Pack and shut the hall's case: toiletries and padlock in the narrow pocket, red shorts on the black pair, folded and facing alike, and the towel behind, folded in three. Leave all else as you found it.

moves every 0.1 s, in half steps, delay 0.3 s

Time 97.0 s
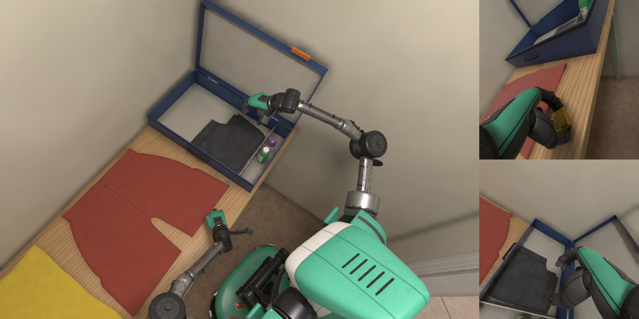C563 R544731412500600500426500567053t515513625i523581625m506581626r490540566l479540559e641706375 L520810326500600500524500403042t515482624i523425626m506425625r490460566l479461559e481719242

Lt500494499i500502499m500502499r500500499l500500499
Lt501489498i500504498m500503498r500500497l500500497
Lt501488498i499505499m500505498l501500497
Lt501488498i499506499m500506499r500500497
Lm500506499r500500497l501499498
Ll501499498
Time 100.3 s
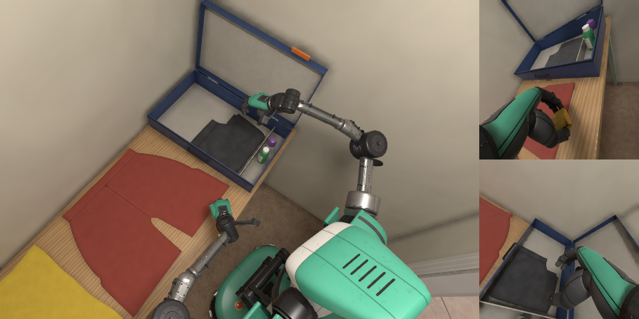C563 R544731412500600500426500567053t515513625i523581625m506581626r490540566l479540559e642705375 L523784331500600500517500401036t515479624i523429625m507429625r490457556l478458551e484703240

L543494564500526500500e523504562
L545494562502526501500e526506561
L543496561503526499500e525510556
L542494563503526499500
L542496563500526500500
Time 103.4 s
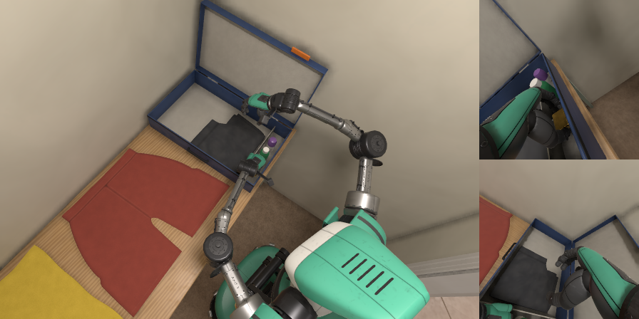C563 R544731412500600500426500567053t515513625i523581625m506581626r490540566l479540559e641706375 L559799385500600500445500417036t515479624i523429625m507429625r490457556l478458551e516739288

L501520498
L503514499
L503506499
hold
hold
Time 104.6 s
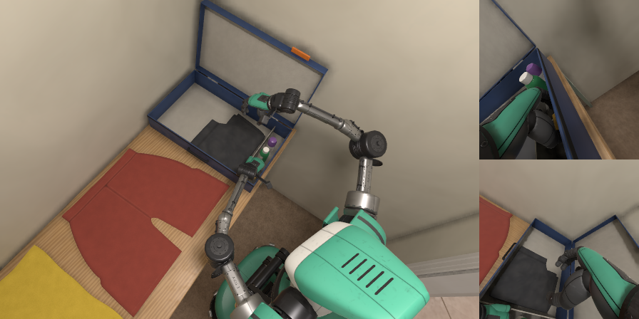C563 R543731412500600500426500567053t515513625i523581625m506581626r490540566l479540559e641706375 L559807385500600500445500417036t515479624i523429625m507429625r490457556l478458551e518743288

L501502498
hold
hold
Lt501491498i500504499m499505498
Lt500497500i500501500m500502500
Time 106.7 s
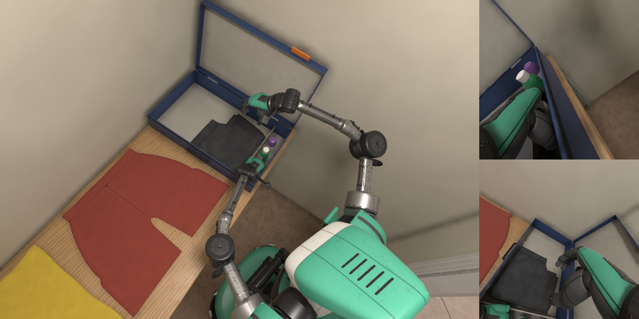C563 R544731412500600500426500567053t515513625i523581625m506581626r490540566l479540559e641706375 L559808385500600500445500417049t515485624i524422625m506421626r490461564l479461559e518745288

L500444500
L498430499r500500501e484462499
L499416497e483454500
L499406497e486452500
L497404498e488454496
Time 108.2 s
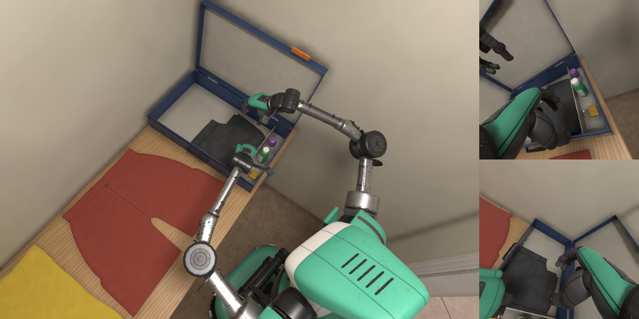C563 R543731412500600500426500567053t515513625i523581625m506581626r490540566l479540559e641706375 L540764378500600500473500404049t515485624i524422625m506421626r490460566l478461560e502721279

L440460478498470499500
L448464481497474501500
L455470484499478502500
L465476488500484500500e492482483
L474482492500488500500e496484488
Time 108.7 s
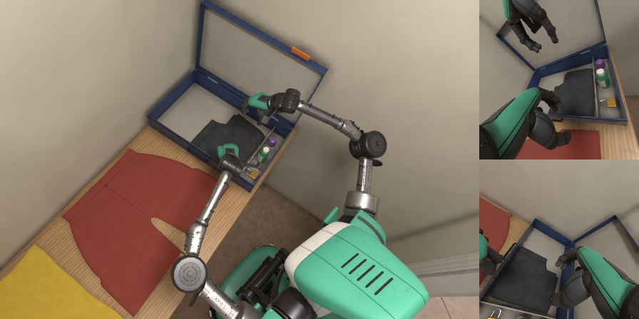C563 R543731412500600500426500567053t515513625i523581625m506581626r490540566l479540559e641706375 L523753372501600500501500400049t515485624i524422625m506421626r490460566l478461560e495713269

L485490494
hold
hold
hold
L502498501500498500500 E501503
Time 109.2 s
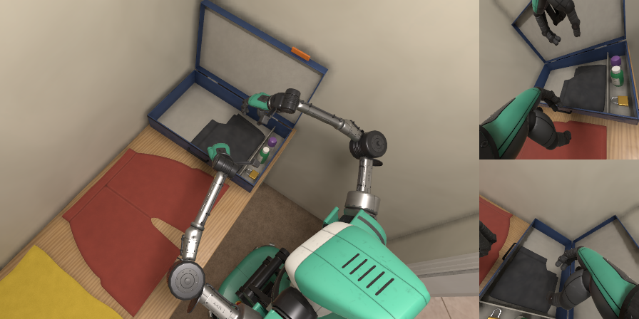C563 R544731412500600500426500567053t515513625i523581625m506581626r490540566l479540559e641706375 L516748370500600500513500401049t515485624i524422625m506421626r490460566l478461560e493709265

E512518
E529543
E543564
E545568
E533549
hold
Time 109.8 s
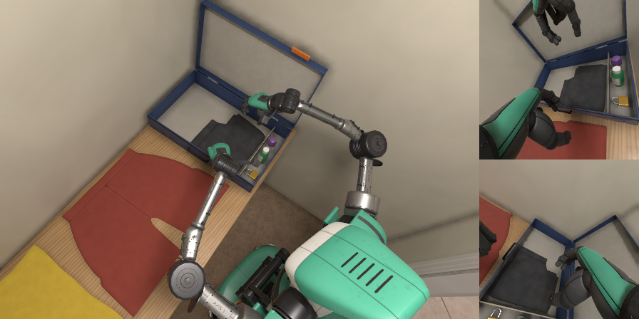C563 R544731412500600500426500567053t515513625i523581625m506581626r490540566l479540559e641706375 L516748370500600500513500401049t515485624i524422625m506421626r490460566l478461560e493709265

hold
hold
hold
hold
hold
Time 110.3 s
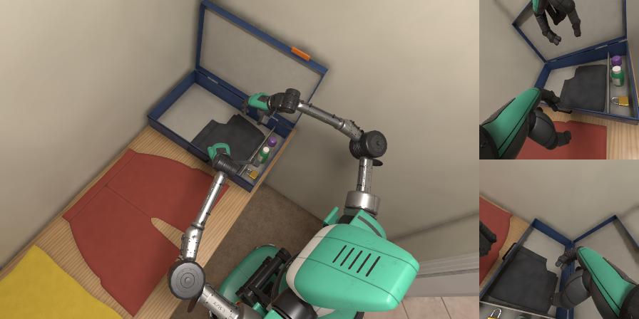C563 R544731412500600500426500567053t515513625i523581625m506581626r490540566l479540559e641706375 L516748370500600500513500401049t515485624i524422625m506421626r490460566l478461560e493709265

hold
B503501505
B509502513
B517503522
B523504530
B528505538
B532506544
B535507548
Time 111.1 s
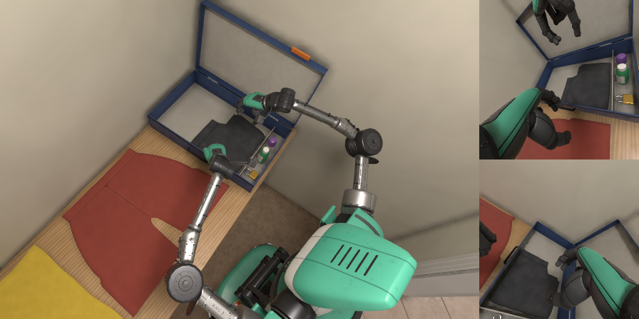C563 R536730411499600500424499565053t515513625i523580625m506581626r490540566l479540559e635706379 L511747368500600500517500401049t515485624i524422625m506421626r490460566l478461560e490709264

B537507550
B537507550
B536507549
B533507545
B529506540
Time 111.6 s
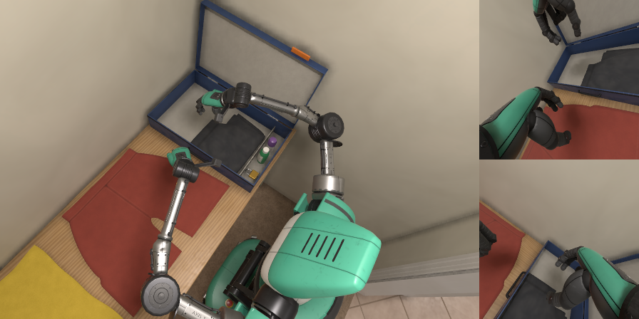C563 R498731408500600500415500552053t515513625i523581625m506581626r490540566l479540559e601706391 L479748362500600500532500405049t515485624i524422625m506421626r490460566l478461560e476709255

B523504532
B517503524
B511502515
hold
L504498498
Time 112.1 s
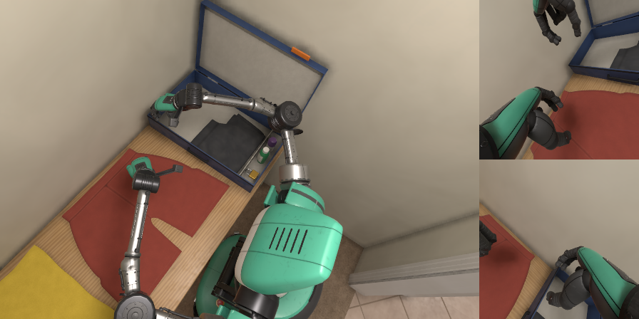C563 R461731399500600500408500539053t515513625i523581625m506581626r490540566l479540559e566706398 L450748351501600500546500411049t515485624i524422625m506421626r490460566l478461560e464709245

hold
hold
hold
hold
E503488
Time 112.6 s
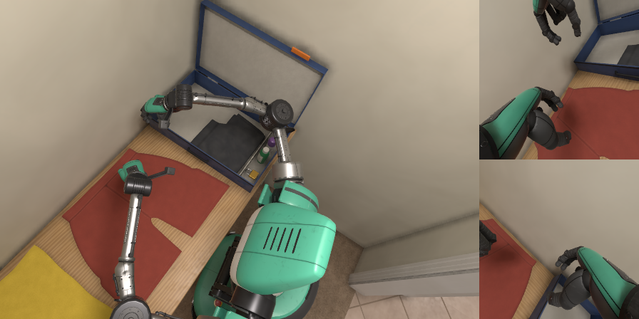C563 R456730397500600500407500536053t515513625i523581625m506581626r490540566l479540559e560706399 L446748348500600500548500412049t515485624i524422625m506421626r490460566l478461560e462709243

E510463
E518436
E522422
E519432
hold
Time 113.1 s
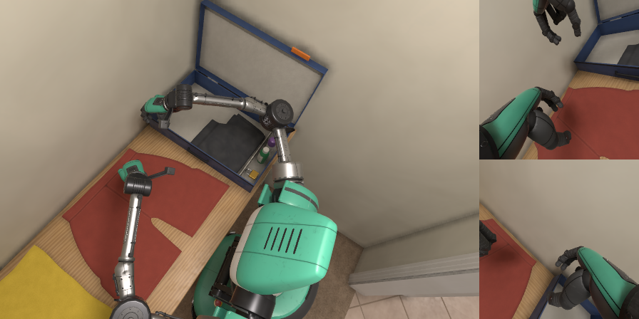C563 R456731397500600500407500536053t515513625i523581625m506581626r490540566l479540559e561706399 L446748348500600500548500412049t515485624i524422625m506421626r490460566l478461560e462709243

hold
hold
hold
hold
hold
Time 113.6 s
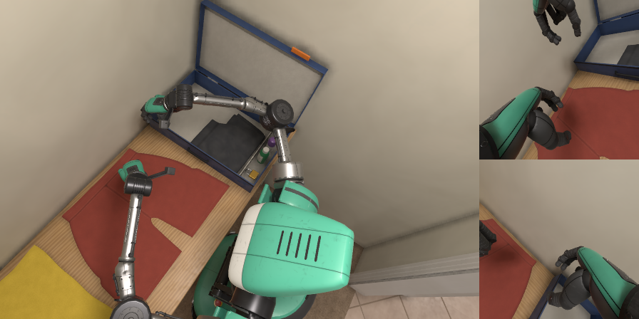C563 R456731397500600500407500536053t515513625i523581625m506581626r490540566l479540559e561706399 L446748348500600500548500412049t515485624i524422625m506421626r490460566l478461560e462709243

hold
R508512493
R515526487
R522538483500498500500
R526542482
R531548478500498500500
R532554473500498500500
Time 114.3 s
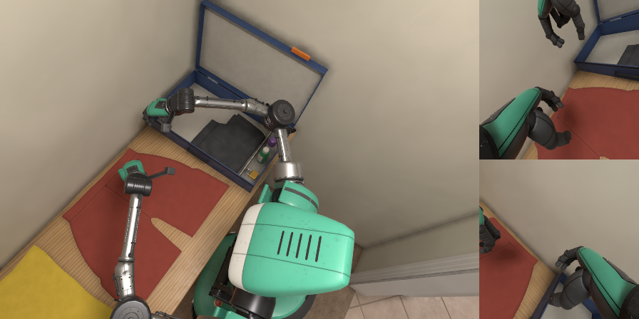C563 R458734396500600500407500536053t515513625i523581625m506581626r490540566l479540559e562707399 L446748348500600500548500412049t515485624i524422625m506421626r490460566l478461560e462709243

R535562470500496500500
R539568469
R544574465499496498500
R547578462
R549582462500496500500
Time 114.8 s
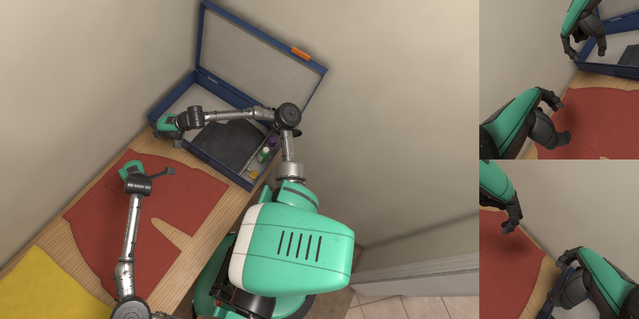C563 R466748389499600500406499534053t515513625i523581625m506581626r490540566l479540559e571713402 L446748348500600500548500412049t515485624i524422625m506421626r490460566l478461560e462709243

R548586460500496500500
R541580452499494498500
R528570441497492499500e509508501
R508556426500486500500
R492540413500482500500
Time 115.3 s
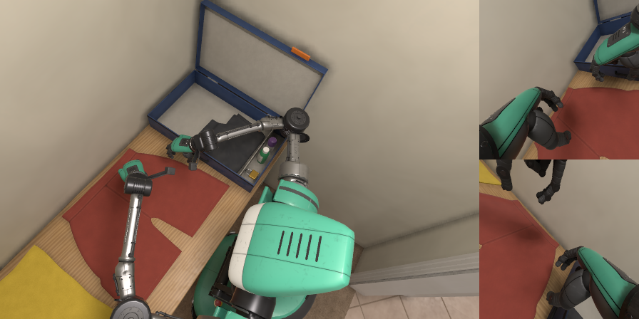C563 R478769379500600501405500531053t515513625i523581625m506581626r490540566l479540559e581721402 L446748348500600500548500412049t515485624i524422625m506421626r490460566l478461560e462709243

R484534400500480500500
R481530399500480500500
R481530397500480500500e414492493
R479530400500480500500e410492488
R479532400500478500500e409496482
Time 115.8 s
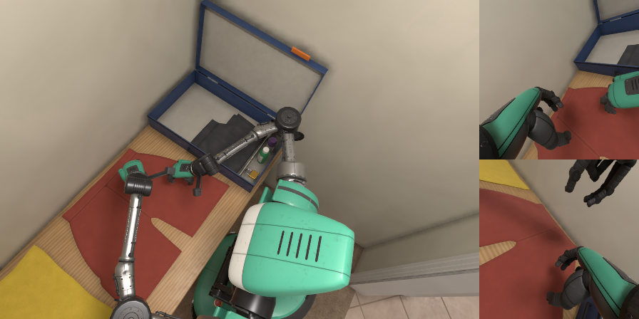C563 R479782358500600500402500518053t515513625i523581625m506581626r490540566l479540559e575721403 L446748348500600500548500412049t515485624i524422625m506421626r490460566l478461560e462709243

R479532400498478501500e409504476
R479530400498478501500
R479528400500480500500
R477526400500482500500
R473522399498484501500e413512449
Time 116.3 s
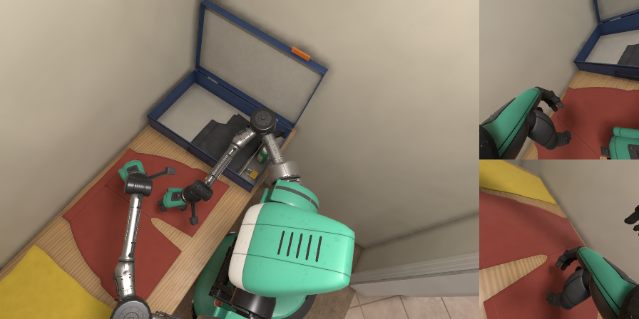C563 R474790332500600500400500499053t515513625i523581625m506581626r490540566l479540559e552720399 L446748348500600500548500412049t515485624i524422625m506421626r490460566l478461560e462709243

R469516399499486503500e415508441
R465510400501488502500e419512435
R463508401500490500500e423514428
R461508401498490501500e430512423
R462508399498490501500e438512421
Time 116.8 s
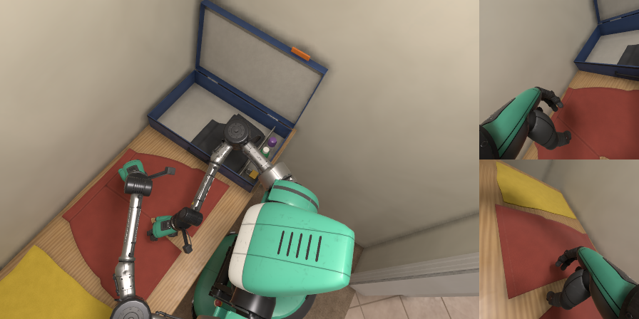C563 R467796306500600500401500484053t515513625i523581625m506581626r490540566l479540559e529723387 L446748348500600500548500412049t515485624i524422625m506421626r490460566l478461560e462709243

R463508401501490502500e445516419
R464508404501492502500e454516418
R465508408499492503500e461516420
R467506414498492501500e468514424
R469508420500492500500e476528430
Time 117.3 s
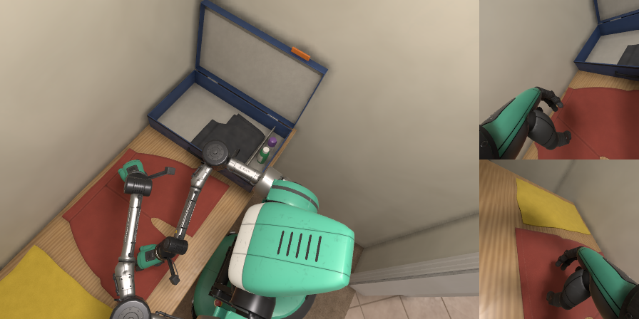C563 R457798280501600501403501475053t515513625i523581625m506581626r490540566l479540559e511727366 L446748348500600500548500412049t515485624i524422625m506421626r490460566l478461560e462709243

R471506427501492502500e487546437
R474506435499494503500e495560443
R477510446499496503500e500556452
R483516457499496503500e502550460
R487522473501496502500e505548469
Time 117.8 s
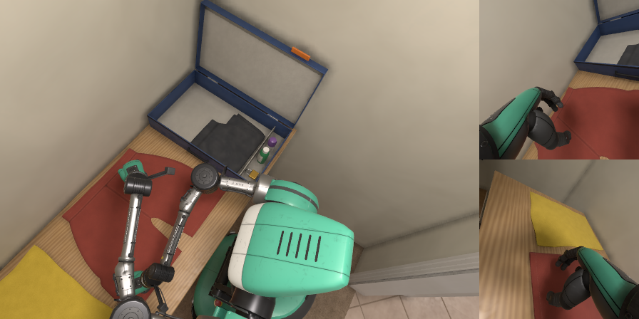C563 R449800259501600501405501468053t515513625i523581625m506581626r490540566l479540559e503734347 L446748348500600500548500412049t515485624i524422625m506421626r490460566l478461560e462709243

R491526484e510544478
R495528491e510538486
R498524494e510530491
R499516496
hold
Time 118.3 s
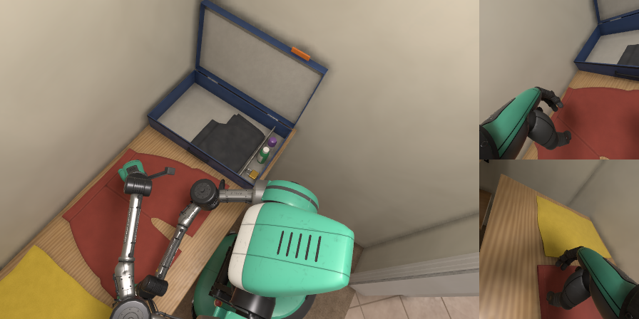C563 R445805250501600501406501466053t515513625i523581625m506581626r490540566l479540559e504746336 L446748348500600500548500412049t515485624i524422625m506421626r490460566l478461560e462709243

hold
hold
R503502503
R504506505e506516506
R506510505e510524505
R504508505e509522503
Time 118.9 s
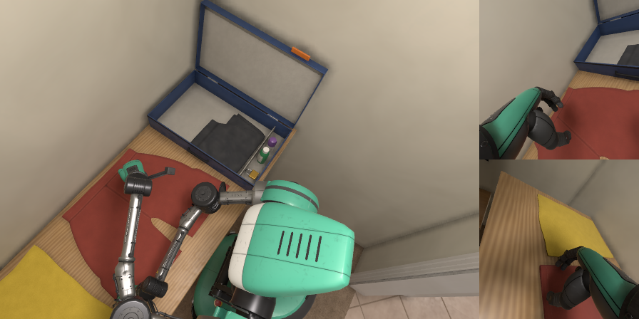C563 R445808249500600500406500466053t515513625i523581625m506581626r490540566l479540559e505750335 L446748348500600500548500412049t515485624i524422625m506421626r490460566l478461560e462709243

R503504503
hold
hold
hold
R498502501
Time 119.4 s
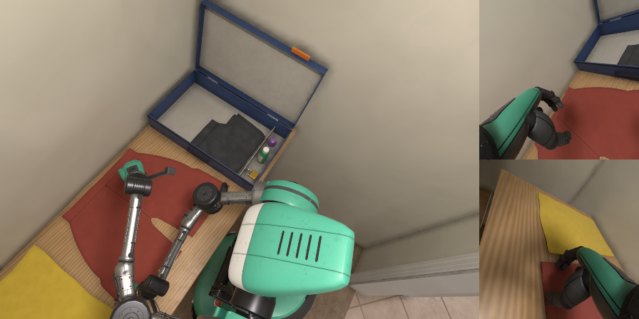C563 R446810250500600500406500466053t515513625i523581625m506581626r490540566l479540559e507754336 L446748348500600500548500412049t515485624i524422625m506421626r490460566l478461560e462709243

R498504501
R498504501
hold
hold
hold
Rt500505500i500495500m500495500
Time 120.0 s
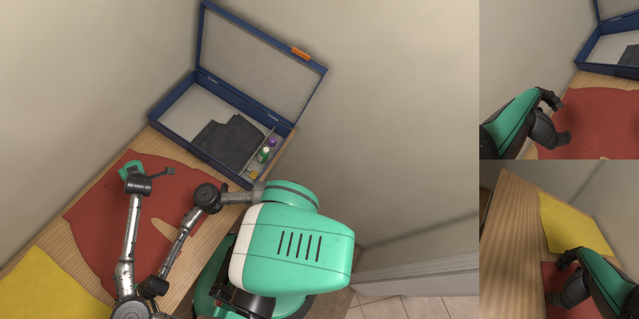C563 R446810250500600500406500466053t515512625i523581625m506581626r490540566l479540559e507754336 L446748348500600500548500412049t515485624i524422625m506421626r490460566l478461560e462709243

hold
Ri500495500m500494500
Rt500505500i500495500m500494500
Ri500495500m500494500
Rt500505500i500495500m500494500
Rt500505500i500495500m501494500
Rt500506500i500495500m501494500
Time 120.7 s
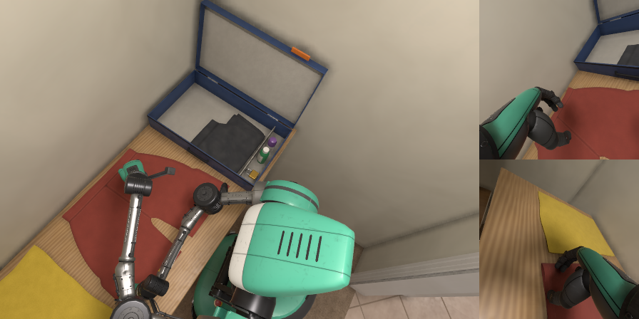C563 R446810251500600500406500466044t515516625i523575626m506575626r490540566l479540559e507754336 L446748348500600500548500412049t515485624i524422625m506421626r490460566l478461560e462709243

Rt500506500i500494500m500494500
Rt501506500i500494500m500494500
Rt501507500i500494500m500494500
Rt501508499i500494499m500494499
Rt501508499i500494499m500493499
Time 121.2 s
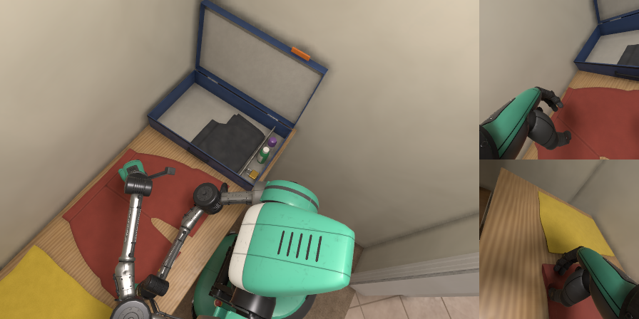C563 R446810251500600500406500466031t514521625i523567626m507566626r490540566l479540559e507754336 L446748348500600500548500412049t515485624i524422625m506421626r490460566l478461560e462709243

Rt501508500i500494500m500494500
Rm500495500
Rt500506500i500496500m500494500
Rt501508499i500494499m500494499
Rt501509499i500494500m500494499
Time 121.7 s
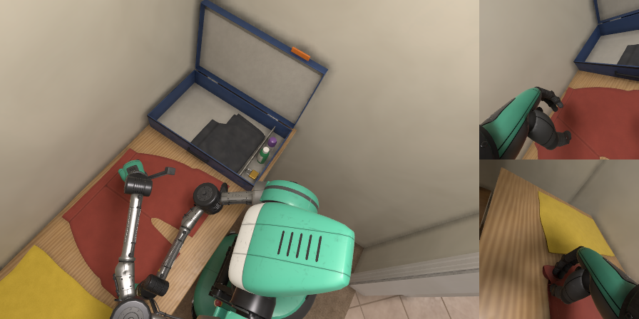C563 R446810251500600500406500466014t515528625i524558625m507557626r490540566l479540559e507754336 L446748348500600500548500412049t515485624i524422625m506421626r490460566l478461560e462709243

Rt501508499i500495500m500494499
Rt501507499i500495499
Rt501507498m499497499
Rt502516495i498493497m499493496r500501498l500500499
Rt503523491i497490496m498490494r500500497l500500497
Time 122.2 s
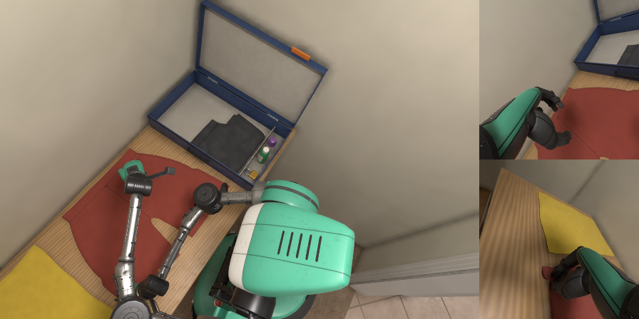C563 R446810251500600500406500466002t514534625i524551626m507551626r490540566l479540559e507754336 L446748348500600500548500412049t515485624i524422625m506421626r490460566l478461560e462709243

Rt503526490i496489495m498488493l501500497
Ri496490496r500500497
Rr500500497l501501498
Ri496490496m497489494l500500498
Rr500500497l500500498
R500504500i497489495l500500498
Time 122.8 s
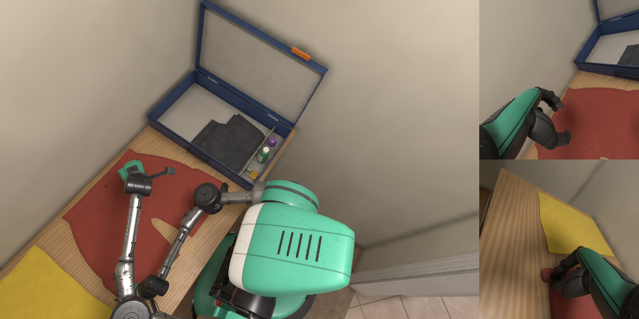C563 R446810251500600500406500466000t514536625i524549625m508549625r490540562l479540556e507754336 L446748348500600500548500412049t515485624i524422625m506421626r490460566l478461560e462709243

Rr500501497l500501498
Rm497489494l500501498
Rr500501498l500501498
Rr500501498
Rl500501499
Rr500501499
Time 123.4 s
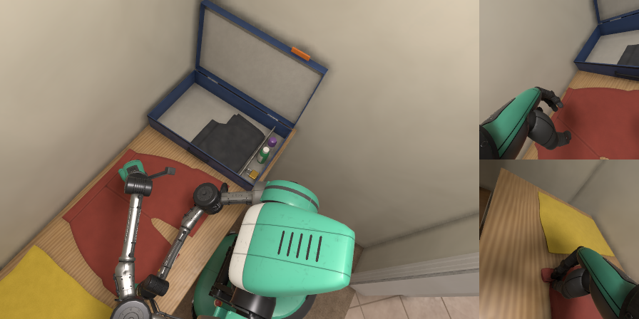C563 R446810251500600500406500466000t513536625i523548625m507549625r490541558l478541553e507754336 L446748348500600500548500412049t515485624i524422625m506421626r490460566l478461560e462709243

Rr500502499
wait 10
R501496504
R502486508
R504476511500502500500
R506468513
R507466515500504500500
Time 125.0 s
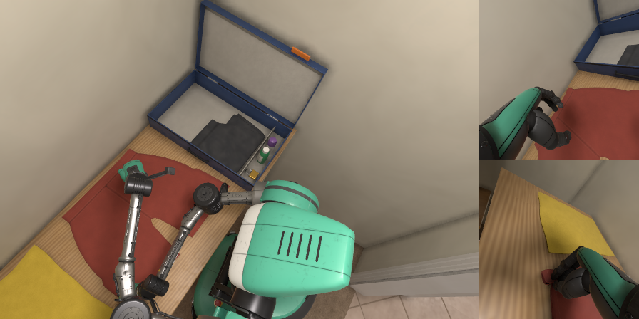C563 R446810251500600500406500466000t511536625i523547625m503549625r490543556l478542551e507754336 L446748348500600500548500412049t515485624i524422625m506421626r490460566l478461560e462709243

R507468517500504500500
R508470520500504500500
R509472522500504500500
R512474524500504500500
R511476522499504498500
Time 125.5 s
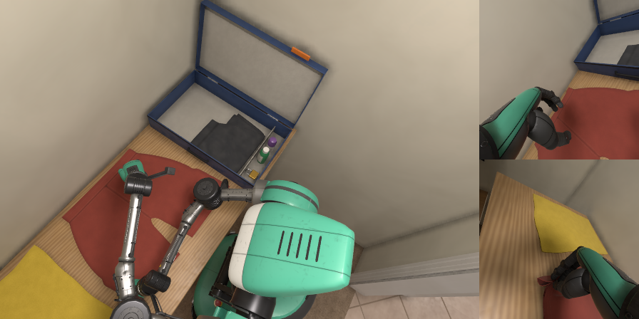C563 R447803254500600500405500468000t511537625i523547625m503549625r490543556l478542551e507752340 L446748348500600500548500412049t515485624i524422625m506421626r490460566l478461560e462709243

R508480519499504498500
R506486513
R504492507
hold
hold
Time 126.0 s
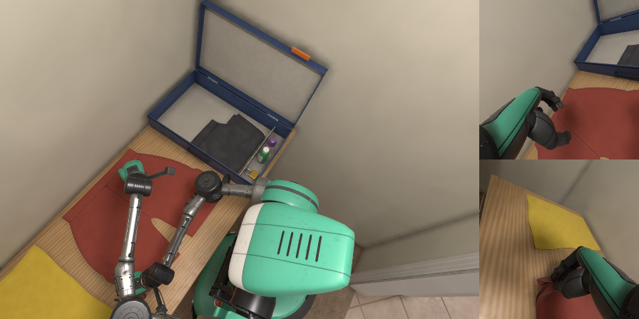C563 R449797260500600500404500471000t511537625i523547625m503549625r490543556l478542551e507751346 L446748348500600500548500412049t515485624i524422625m506421626r490460566l478461560e462709243

hold
R505496509500502500500
R510490520
R514484531500504500500e505490530
R516480537500504500500
R517478543502504499500
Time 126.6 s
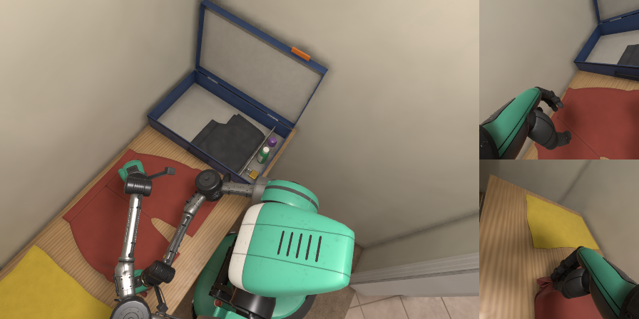C563 R450796261500600500404500472000t511537625i523547625m503549625r490543556l478542551e508751348 L446748348500600500548500412049t515485624i524422625m506421626r490460566l478461560e462709243

R520476544502506499500
R522478545500506500500
R522484545500506500500
R523488547500506500500
R524492549499506498500e522492543
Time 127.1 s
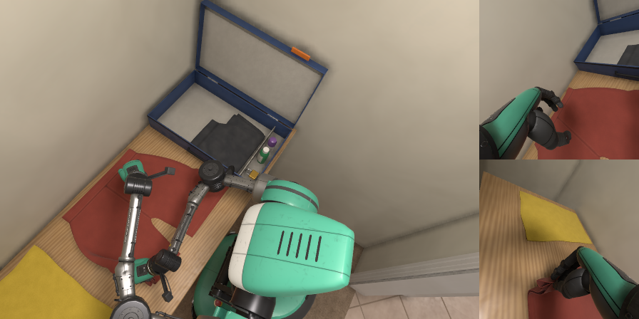C563 R454791271500600500403500476000t511537625i523547625m503549625r490543556l478542551e510749357 L446748348500600500548500412049t515485624i524422625m506421626r490460566l478461560e462709243

R524494549499506498500
R523496547502506499500
R522496543502506499500
R518498538502506499500
R513498529
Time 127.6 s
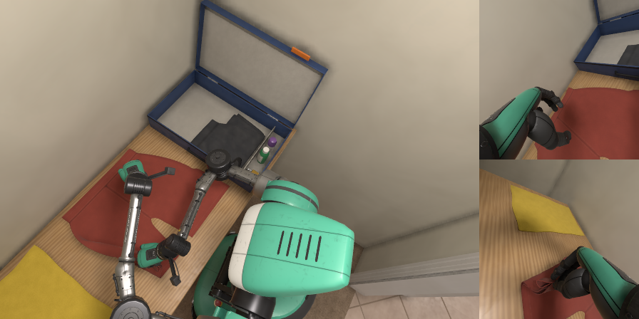C563 R460788284500600500402500481000t511537625i523547625m503549625r490543556l478542551e516748368 L446748348500600500548500412049t515485624i524422625m506421626r490460566l478461560e462709243

R511498522500502500500
R508498512499502498500
hold
hold
hold
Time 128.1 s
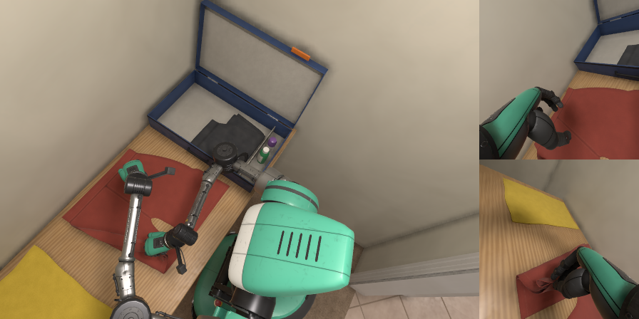C563 R464787293500600500401500485000t511537625i523547624m503549625r490543556l478542551e521748375 L446748348500600500548500412049t515485624i524422625m506421626r490460566l478461560e462709243

hold
hold
hold
hold
hold
